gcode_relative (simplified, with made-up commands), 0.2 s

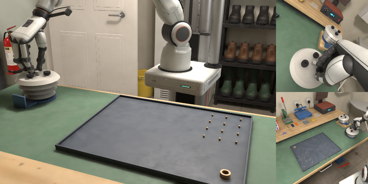R 625 -355 944, 0 0 -100, 100 -8 0, 18, tips 21 42 177, 34 81 179, 9 81 179, -14 57 93, -30 56 84. Base. Camera 1359 527 1263, -81 -46 -36, -50 87 0

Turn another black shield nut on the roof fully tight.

G91 G1 X0.0 Y0.0 Z0.0 A0.0 B0.0 C0.0 S0.0
M100 (thumb) 1.4 13.7 -4.9
M100 (index) -1.8 -7.1 -2.9
M100 (middle) -0.4 -6.2 -3.5
M100 (ring) 0.0 0.0 -2.0
M100 (little) 0.3 0.0 -1.6
